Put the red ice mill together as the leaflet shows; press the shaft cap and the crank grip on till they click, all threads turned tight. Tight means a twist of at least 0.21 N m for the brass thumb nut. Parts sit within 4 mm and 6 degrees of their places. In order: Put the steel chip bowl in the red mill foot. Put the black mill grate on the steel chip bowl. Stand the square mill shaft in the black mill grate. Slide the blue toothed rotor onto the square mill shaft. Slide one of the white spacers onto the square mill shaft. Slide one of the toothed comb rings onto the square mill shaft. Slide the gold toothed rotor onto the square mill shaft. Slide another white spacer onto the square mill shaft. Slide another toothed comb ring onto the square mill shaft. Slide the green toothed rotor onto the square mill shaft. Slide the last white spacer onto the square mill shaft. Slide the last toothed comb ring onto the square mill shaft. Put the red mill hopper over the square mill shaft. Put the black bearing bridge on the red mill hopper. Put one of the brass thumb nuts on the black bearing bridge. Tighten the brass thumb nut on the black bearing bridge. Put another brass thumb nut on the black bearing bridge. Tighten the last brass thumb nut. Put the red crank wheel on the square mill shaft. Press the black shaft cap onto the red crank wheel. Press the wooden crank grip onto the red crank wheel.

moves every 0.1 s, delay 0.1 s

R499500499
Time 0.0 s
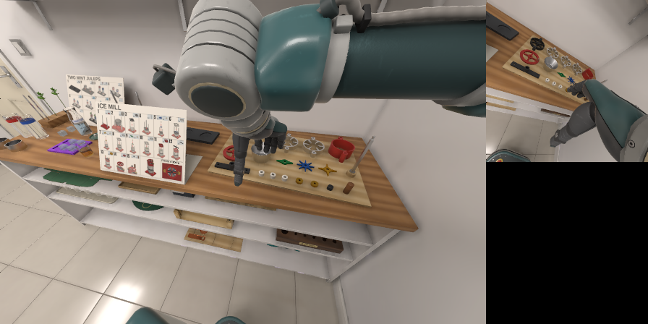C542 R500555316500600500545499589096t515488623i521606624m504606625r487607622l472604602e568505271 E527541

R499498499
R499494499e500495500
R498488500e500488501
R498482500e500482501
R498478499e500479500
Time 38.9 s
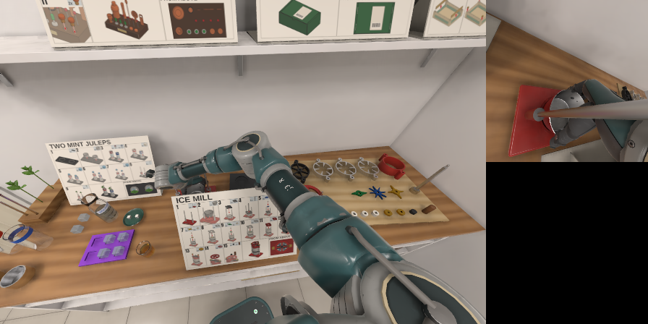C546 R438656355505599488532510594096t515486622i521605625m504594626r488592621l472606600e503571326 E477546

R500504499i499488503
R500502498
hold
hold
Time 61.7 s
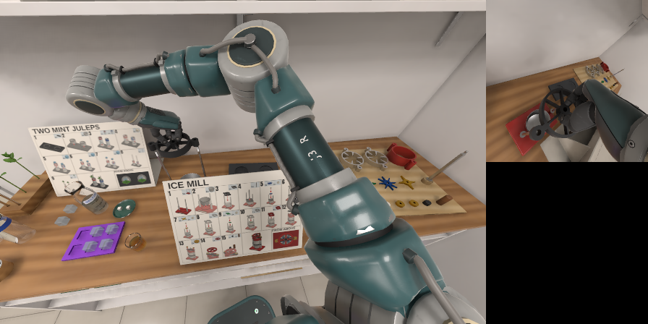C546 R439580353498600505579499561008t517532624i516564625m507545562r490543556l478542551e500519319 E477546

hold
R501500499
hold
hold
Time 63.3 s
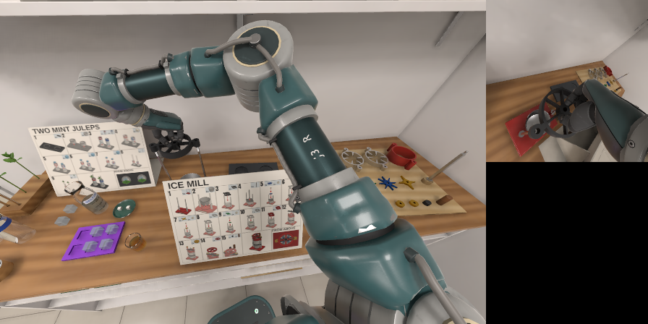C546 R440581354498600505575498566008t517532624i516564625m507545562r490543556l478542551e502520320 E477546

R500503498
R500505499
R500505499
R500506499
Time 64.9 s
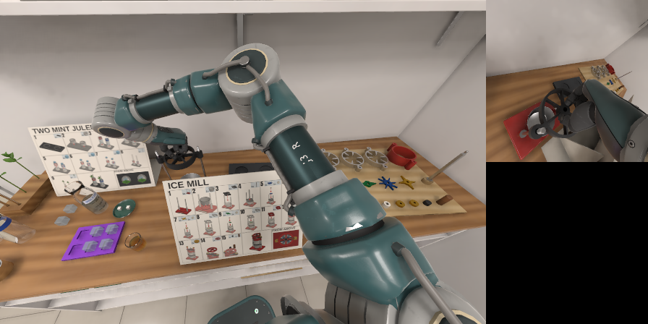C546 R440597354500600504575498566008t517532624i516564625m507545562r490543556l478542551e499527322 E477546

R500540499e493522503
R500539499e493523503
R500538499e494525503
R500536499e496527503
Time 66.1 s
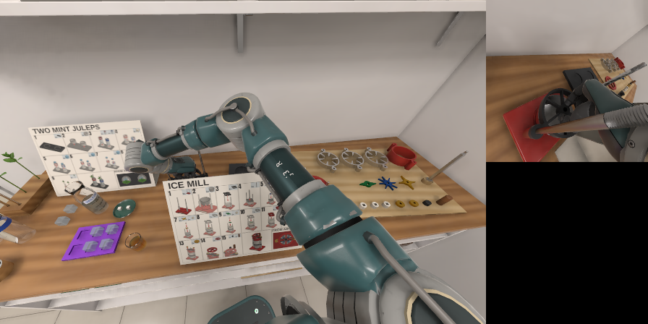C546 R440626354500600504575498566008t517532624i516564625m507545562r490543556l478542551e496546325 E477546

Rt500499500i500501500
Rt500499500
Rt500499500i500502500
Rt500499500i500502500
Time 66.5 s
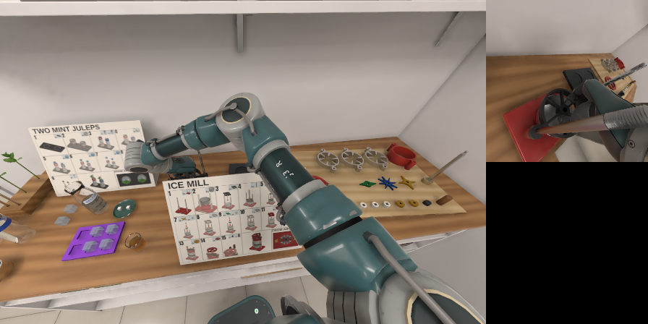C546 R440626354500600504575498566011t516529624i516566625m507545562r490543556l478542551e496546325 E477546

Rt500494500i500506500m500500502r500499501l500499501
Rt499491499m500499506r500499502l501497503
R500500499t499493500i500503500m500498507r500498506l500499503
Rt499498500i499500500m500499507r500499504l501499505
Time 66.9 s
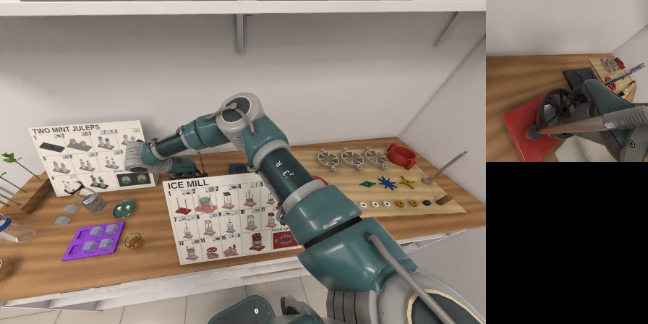C546 R440626354500600504575498566019t516524624i516571625m507544565r490542557l478541552e496546325 E477546

R500498499m500500506
R500489498r500498503
R500477498r500498503l500500502
R499463498r500499503
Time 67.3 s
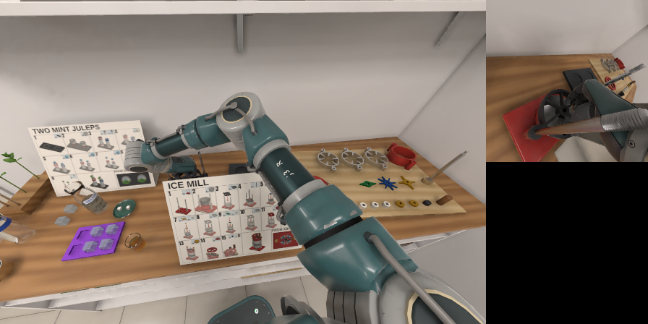C546 R440625354500600504575498566021t515522624i515572625m507543573r490540562l478540557e496546325 E477546

R499454499l500500502e505473497
R499448498r500501501e505471496
R500447498r500501501e505472495
R500448498r500501501l501499501e505473494
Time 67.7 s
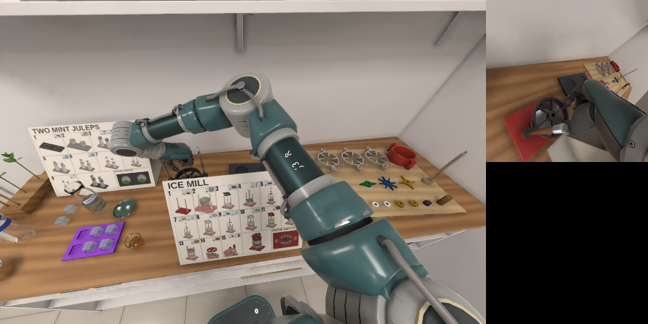C546 R440607354499600504575498566021t515522624i515572625m507543574r490539565l478540559e499535324 E477546

R500448499
R504448501r500500501
R510452504500501500500
R525465511501502501500
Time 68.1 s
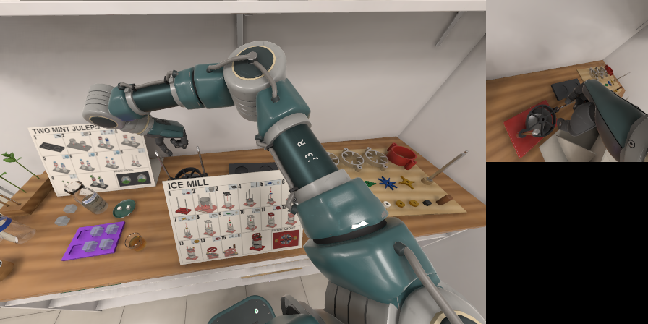C546 R440586354499600504575498566021t515522624i515572625m507543574r490540566l479539560e502524322 E477546

R540480518501502501500e537487506
R550494522501503501500e543486505
R552501523502503501500e543487503
R552505523502503501500e543493503
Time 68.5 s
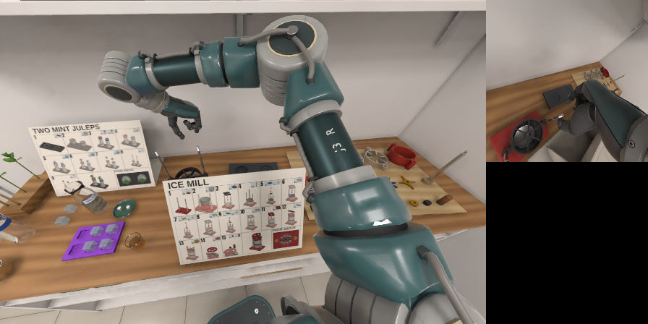C546 R455576361498600505577498564021t515522624i515572625m507543574r490540566l479539560e515517323 E477546

R551505523502503501500
R551506523502504501500
R552505523502504501500
R552505523501504501500
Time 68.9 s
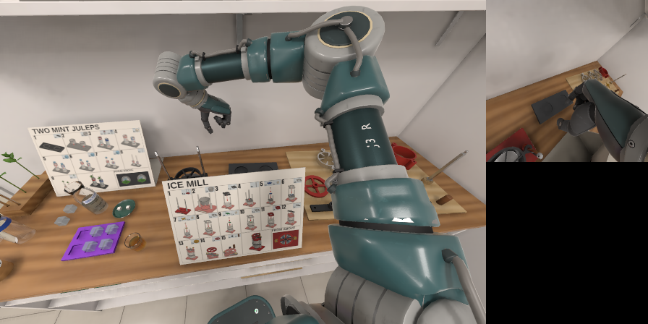C546 R476578371496600508580498560021t515522624i515572625m507543574r490540566l479539560e534516325 E477546

R552505523502503501500
R552505523502503500500
R551505523502503500500
R551505523502504501500e533509494
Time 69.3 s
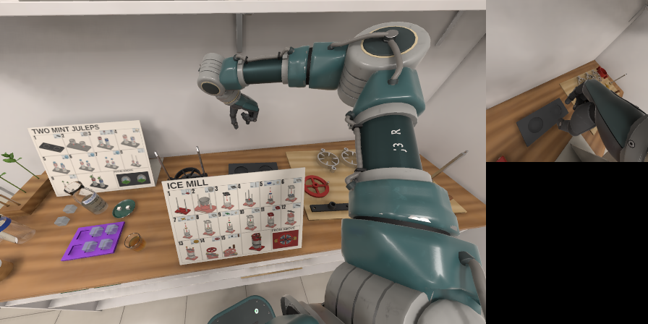C546 R497581381495599510583499556021t515522624i515572625m507543574r490540566l479539560e551520324 E477546

R551506522502504501500e532509492
R550505522502503501500e529510492
R548505521502503500500e526512493
R540503517502503500500e521513495
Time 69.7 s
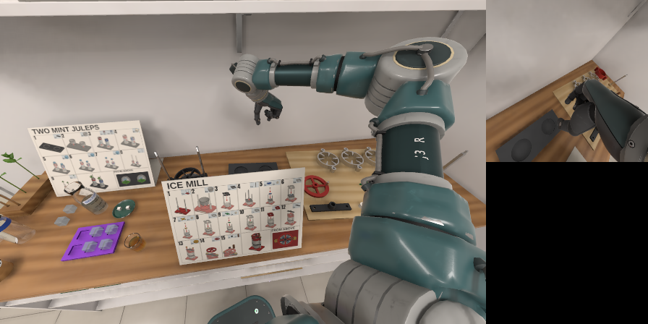C546 R518584391494599512585499552021t515522624i515572625m507543574r490540566l479539560e564524321 E477546

R528502512
R514501506501501500500
hold
hold
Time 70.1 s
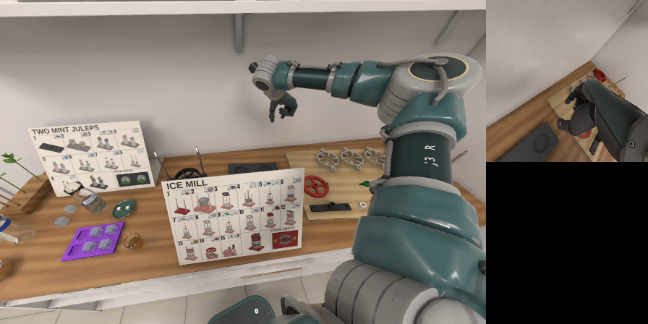C546 R530585397494599513587499550021t515522624i515572625m507543574r490540566l479539560e570528320 E477546

hold
hold
R500499498
B500498497
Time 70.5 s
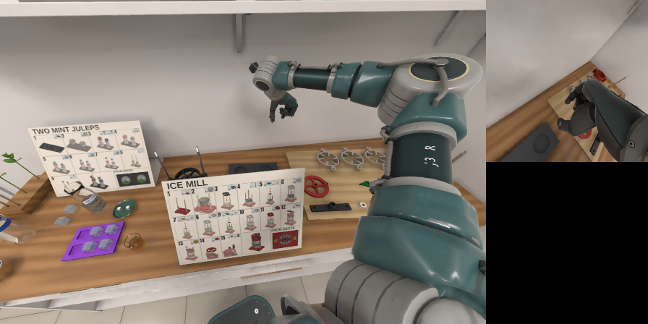C546 R531585397494599514587498550021t515522624i515572625m507543574r490540566l479539560e570528320 E477546

B499491490
B497480480
B495469469
B494461461
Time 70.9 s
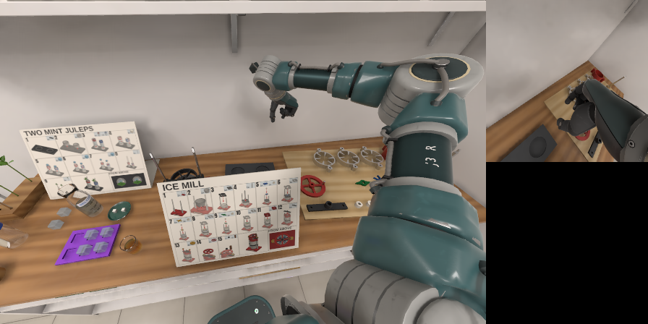C546 R531585397494599514587498550021t515522624i515572625m507543574r490540566l479539560e572528320 E477546

B493456455
B493455454
B493456455
B494460459
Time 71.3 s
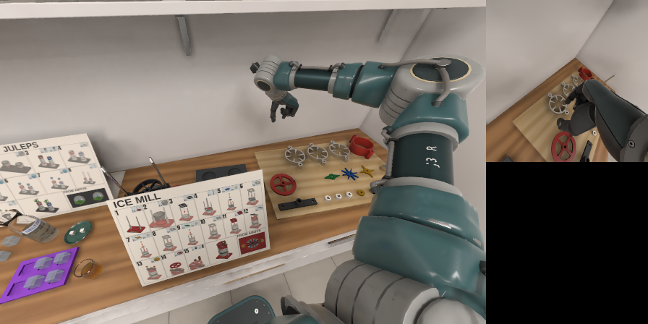C547 R531585397494599514587499550021t515522624i515572625m507543574r490540566l479539560e571528319 E477546

B495466465
B496475473
B497485484
hold
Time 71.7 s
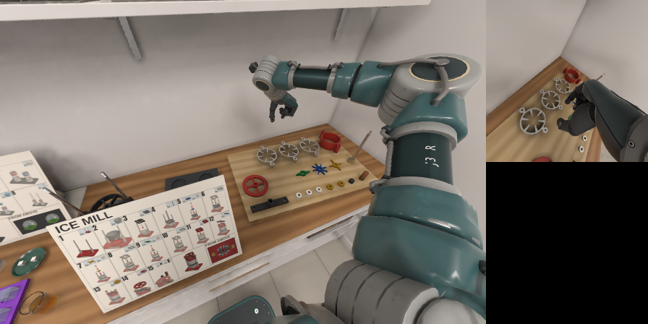C547 R530585397494599514587499550021t515522624i515572625m507543574r490540566l479539560e569528319 E477546

hold
hold
hold
hold
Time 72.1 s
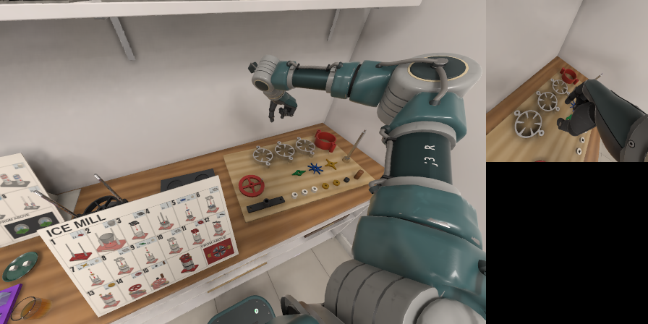C546 R530585397494599514587498550021t515522624i515572625m507543574r490540566l479539560e570528320 E477546

hold
hold
hold
R499499498
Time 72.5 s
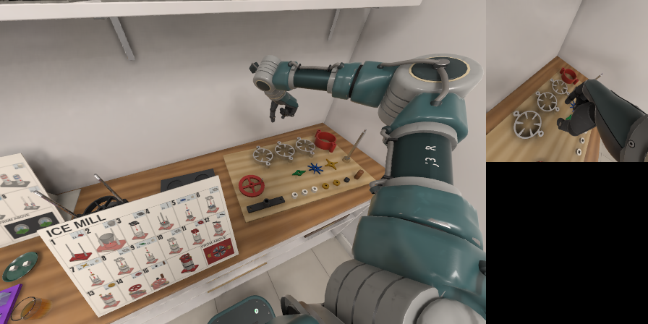C546 R531585397494599514587498550021t515522624i515572625m507543574r490540566l479539560e570528320 E477546

E514500
E539500
E566500
E578500
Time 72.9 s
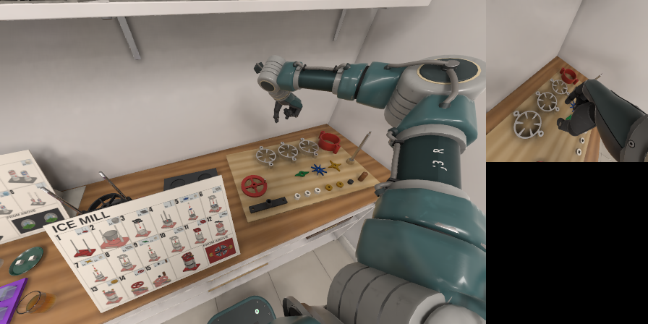C546 R538585395495599514589498546021t515522624i515572625m507543574r490540566l479539560e574528316 E480546

E566500
hold
hold
hold
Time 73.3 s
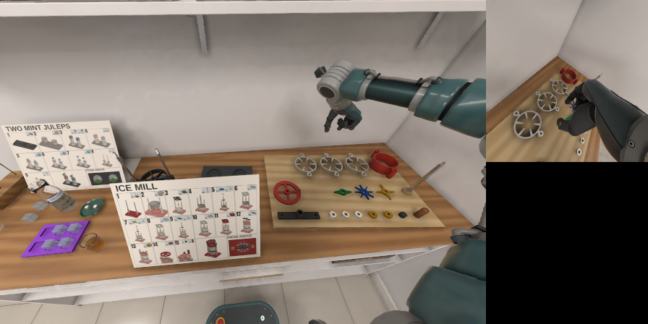C546 R582585377499599515598498520021t515522624i515572625m507543574r490540566l479539560e595528291 E496546

hold
hold
R499499499
hold
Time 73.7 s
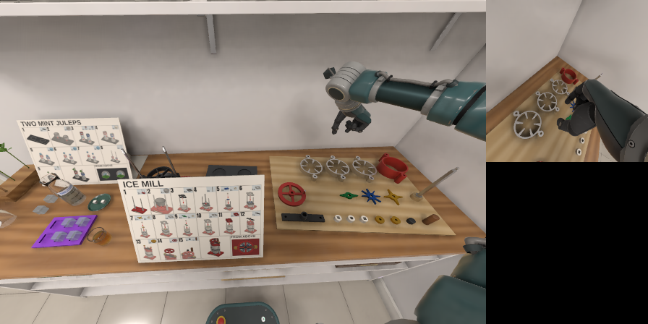C546 R585585375499599515598498517021t515522624i515572625m507543574r490540566l479539560e596528289 E497546

R504499497
R513499494500501500500
R527499490501502500500
R541500486502503501500e522516479
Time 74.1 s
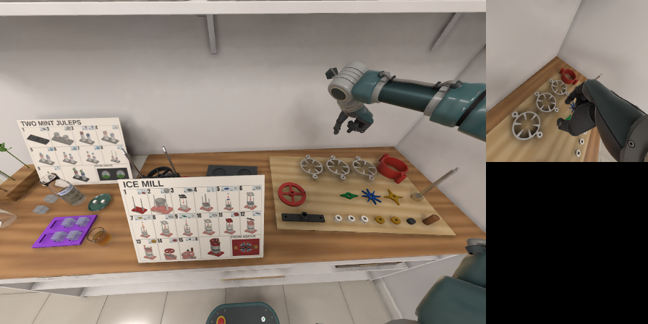C546 R588585374499599515599498517021t515522624i515572625m507543574r490540566l479539560e598529287 E497546

R550501482502503501500
R554502481501503500500
R553500482502503500500t500505500i500495500
R553500482502503500500
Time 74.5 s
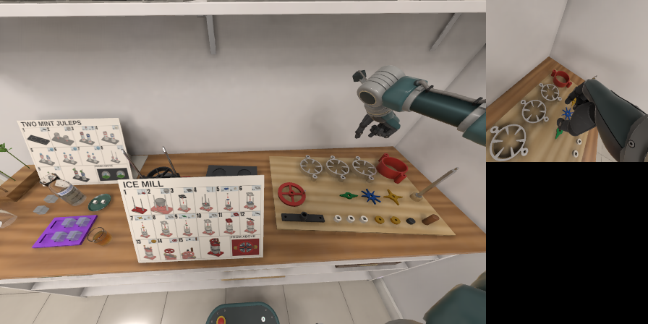C546 R607586369498599517599499513021t515522624i515572625m507543574r490540566l479539560e606535277 E497546

R553500482502503500500t500505500
R553501481502504500500t500508498i501492498r500500499l500500499e511508479
R553500482502504500500t500501500i500499500r500501500l500500499
R553500482502504500500t500505499i501494499r500500499
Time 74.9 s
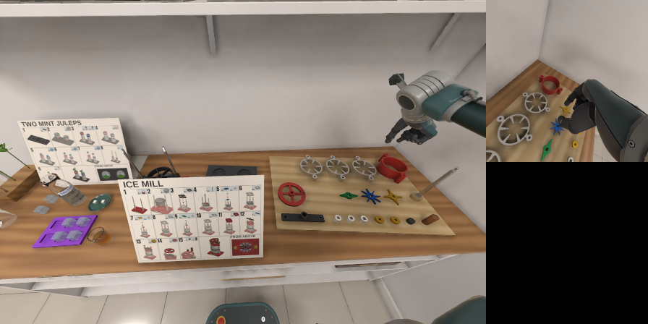C546 R629587362498598520600500508011t515528624i515565625m507543574r490540566l479539560e613540267 E497546

R553501481502503500500t500497501i500503501r500500501l500500501
R553501481502503500500
R553500482502503499500i499504501
R553500482502504499500
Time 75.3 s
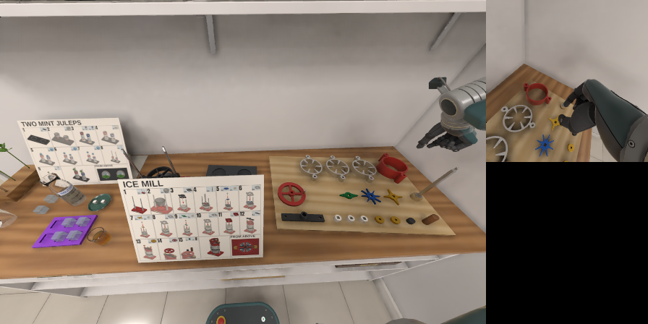C546 R651587355499598522600501504010t515529624i516565625m507543574r490540566l479539560e616544260 E497546

R552502482502504500500
R551503482502503500500
R544509484501503499500e497499506
R532518488501502499500
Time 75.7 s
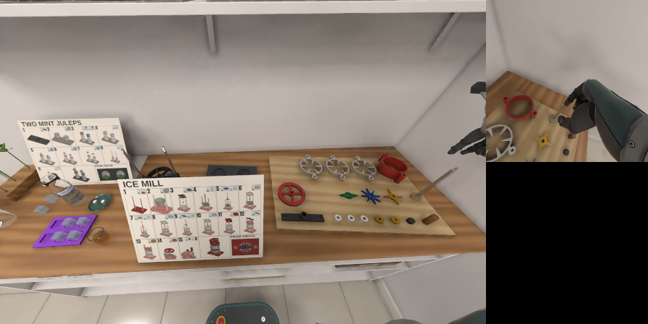C546 R673588349499597524600501499012t515527624i515566626m507544574r490540567l478539560e616546259 E497546

R518524492
R507526495501501500500
R501519497
hold
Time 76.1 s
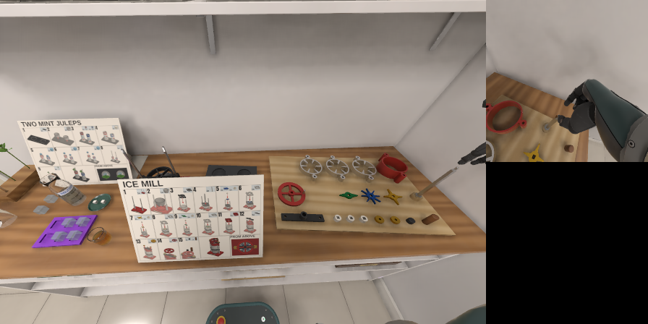C546 R683597345500597525600501497012t515527624i515566626m507544574r490540567l478539560e616547261 E497546

hold
hold
R498499498
hold
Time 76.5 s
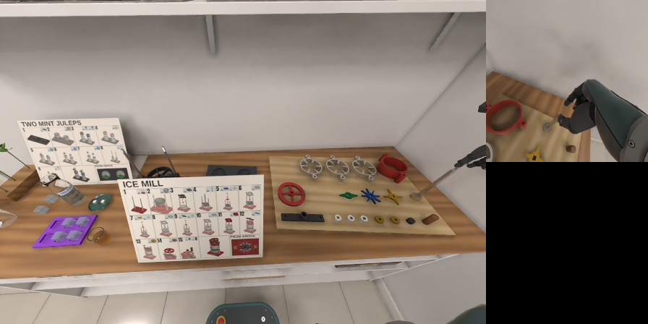C546 R684600345500597525600501497012t515527624i515566626m507544574r490540567l478539560e616548261 E497546

hold
hold
hold
hold
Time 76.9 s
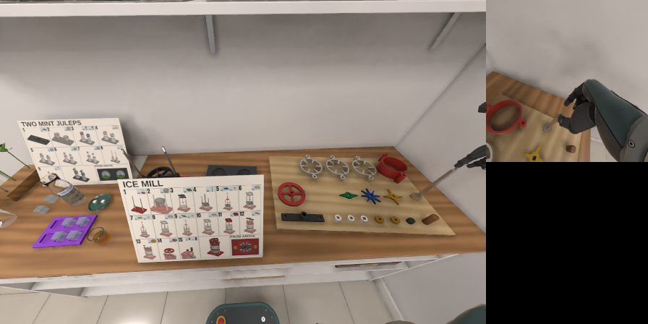C546 R684600345500597525600501497012t515527624i515566626m507544574r490540567l478539560e616548261 E497546

R497498498
R496498498
hold
hold
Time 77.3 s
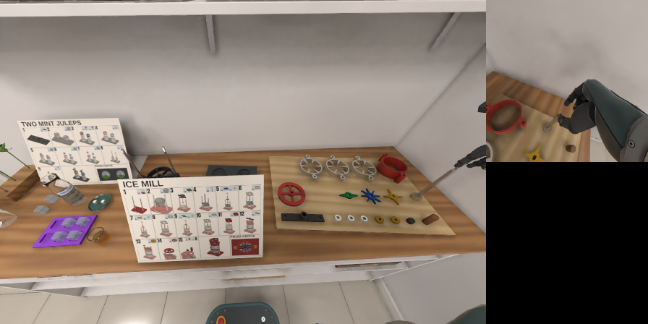C546 R683600345500597525600501497012t515527624i515566626m507544574r490540567l478539560e616548261 E497546

hold
R495506499500500499500
R492514500
R494521500501500499500
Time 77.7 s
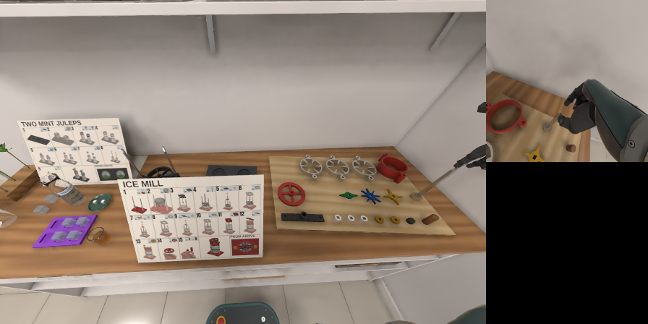C546 R683600346500597525600500497012t515527624i515566626m507544574r490540567l478539560e616548260 E497546

R497523499
R498521498
R498516498
R498508498
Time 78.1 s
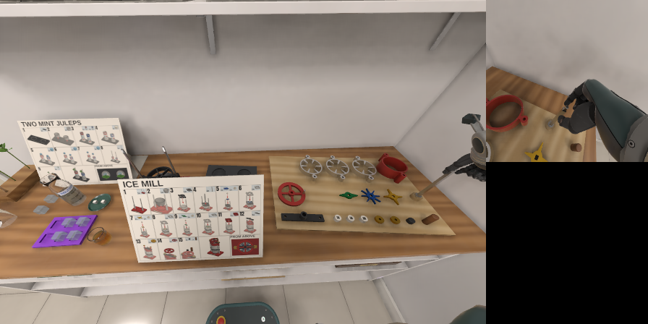C546 R682610346501597526600500497012t515527624i515566626m507544574r490540567l478539560e616550260 E497546

R498502498
hold
Rt500504500i500496500
Rt500506500i501494500
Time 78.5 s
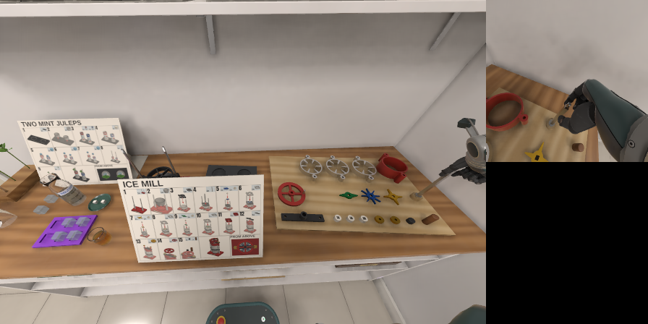C546 R681612346501597526600500497012t515527624i515566626m507544574r490540567l478539560e616551261 E497546

Ri501494500
R498499499t500505500i501494500
Rt499504500i500494500
Rt499504500i500494500
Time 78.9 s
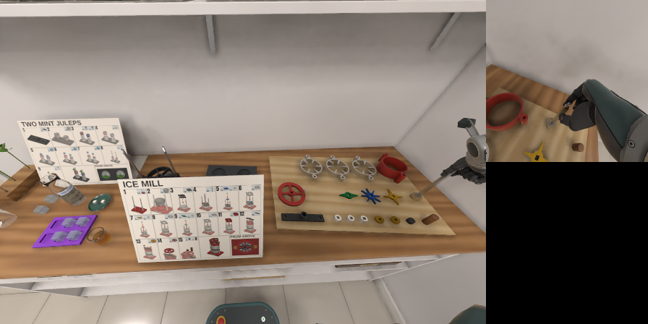C546 R681612346501597526600500497003t515533624i516560626m507544574r490540567l478539560e616551261 E497546

Ri500496500
Rt501504498i501495498r500500499l500500499
Rt501509497i501491496m500500497r500500497l501500497
hold
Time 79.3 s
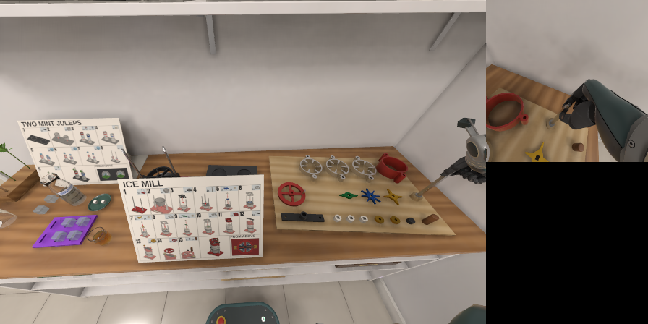C546 R681612346501597526600500497000t515535625i516557626m507544574r490540566l478539560e616551261 E497546

Rt501510497i502491497m500500497r500500497l501501497
Rm500500497r500500497l501500497
R498499498m500500497r500500497l501500498
Rm500500497r500500497l500500498
